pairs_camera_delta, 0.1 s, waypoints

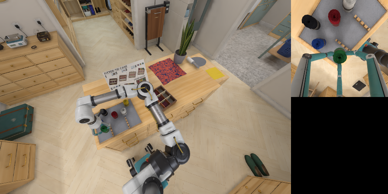R -326 245 775, -1 52 85, 60 69 -41, 46, tips 0 -28 198, 27 15 199, -25 14 198. Camera 923, 0 -52 -85

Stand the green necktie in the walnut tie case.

position x=+67 y=-34 z=+12 rotation rx=+0.4 ry=+0.2 rz=-0.2 grip=-15 thumb thumb_x=+0 thumb_y=+6 thumb_z=-1 index index_x=-11 index_y=-5 index_z=-2 middle middle_x=+10 middle_y=-4 middle_z=-2
